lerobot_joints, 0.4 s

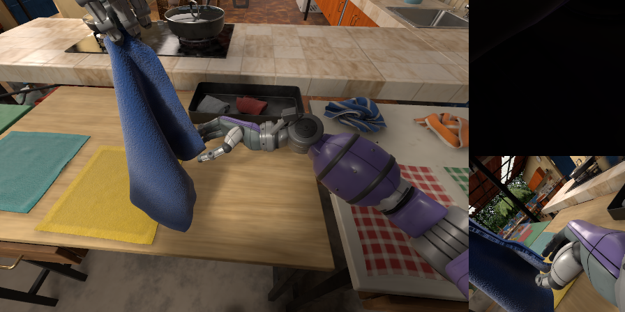R joints 68 31 -52 95 -65 42 -162, 465 77 989, -52 83 -22, 85 53 0, 34, tips 14 22 124, 21 71 126, 4 71 125, -13 71 122. L joints 143 35 -93 73 158 -115 -104, 418 125 1232, -7 -24 -97, 94 32 -15, 0, tips 18 -41 125, 21 -57 126, 3 -48 126, -13 -47 122. Torso joints 426. Base. Head 0 49. Camera 166 0 1306, 66 0 -75, 0 -100 0
{"right_j1.pos": 67.8, "right_j2.pos": 31.1, "right_j3.pos": -52.1, "right_j4.pos": 94.5, "right_j5.pos": -65.3, "right_j6.pos": 42.4, "right_j7.pos": -162.4, "right_grip.pos": 35, "right_thumb_x.pos": 14.4, "right_thumb_y.pos": 22.2, "right_thumb_z.pos": 124.5, "right_index_x.pos": 20.8, "right_index_y.pos": 70.8, "right_index_z.pos": 125.7, "right_middle_x.pos": 3.9, "right_middle_y.pos": 70.9, "right_middle_z.pos": 125.2, "right_ring_x.pos": -12.8, "right_ring_y.pos": 71.5, "right_ring_z.pos": 122.0, "left_j1.pos": 142.9, "left_j2.pos": 34.6, "left_j3.pos": -92.7, "left_j4.pos": 73.0, "left_j5.pos": 157.7, "left_j6.pos": -115.1, "left_j7.pos": -104.0, "left_grip.pos": 0, "left_thumb_x.pos": 17.8, "left_thumb_y.pos": -40.9, "left_thumb_z.pos": 125.1, "left_index_x.pos": 21.2, "left_index_y.pos": -57.0, "left_index_z.pos": 125.8, "left_middle_x.pos": 2.8, "left_middle_y.pos": -48.3, "left_middle_z.pos": 125.8, "left_ring_x.pos": -12.7, "left_ring_y.pos": -46.8, "left_ring_z.pos": 121.7, "t1.pos": 426.4, "forward.pos": 0.0, "left.pos": 0.0, "turn_left.pos": 0.0, "pan.pos": 0.1, "tilt.pos": 48.7}

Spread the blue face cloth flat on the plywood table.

{"right_j1.pos": 67.8, "right_j2.pos": 31.1, "right_j3.pos": -52.1, "right_j4.pos": 94.5, "right_j5.pos": -65.3, "right_j6.pos": 42.4, "right_j7.pos": -162.4, "right_grip.pos": 22, "right_thumb_x.pos": 15.4, "right_thumb_y.pos": 28.2, "right_thumb_z.pos": 124.4, "right_index_x.pos": 20.8, "right_index_y.pos": 62.7, "right_index_z.pos": 125.7, "right_middle_x.pos": 3.9, "right_middle_y.pos": 64.3, "right_middle_z.pos": 125.2, "right_ring_x.pos": -12.8, "right_ring_y.pos": 63.3, "right_ring_z.pos": 122.0, "left_j1.pos": 142.9, "left_j2.pos": 34.6, "left_j3.pos": -92.6, "left_j4.pos": 73.0, "left_j5.pos": 157.7, "left_j6.pos": -115.1, "left_j7.pos": -104.0, "left_grip.pos": 0, "left_thumb_x.pos": 17.2, "left_thumb_y.pos": -64.7, "left_thumb_z.pos": 114.9, "left_index_x.pos": 20.1, "left_index_y.pos": -42.8, "left_index_z.pos": 120.2, "left_middle_x.pos": 4.3, "left_middle_y.pos": -41.3, "left_middle_z.pos": 121.8, "left_ring_x.pos": -12.6, "left_ring_y.pos": -47.1, "left_ring_z.pos": 121.7, "t1.pos": 426.4, "forward.pos": 0.0, "left.pos": 0.1, "turn_left.pos": 0.0, "pan.pos": 0.1, "tilt.pos": 48.7}
